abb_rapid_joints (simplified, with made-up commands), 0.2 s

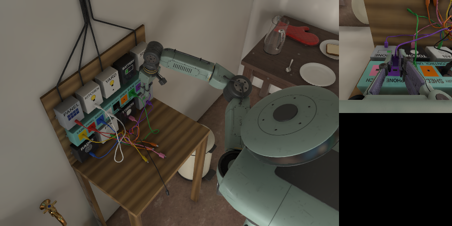R joints 66 109 -77 85 103 -92 23, 780 -184 202, 22 0 -98, -1 100 0, 15. Torso joints 604. Base. Camera 81 568 1250, 39 -51 -77, -80 -60 0
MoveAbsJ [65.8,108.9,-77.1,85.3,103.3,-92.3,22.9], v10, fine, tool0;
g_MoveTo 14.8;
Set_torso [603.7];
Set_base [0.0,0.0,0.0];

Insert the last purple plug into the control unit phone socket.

MoveAbsJ [65.7,108.9,-77.1,85.2,103.3,-92.3,22.8], v10, fine, tool0;
g_MoveTo 0.0;
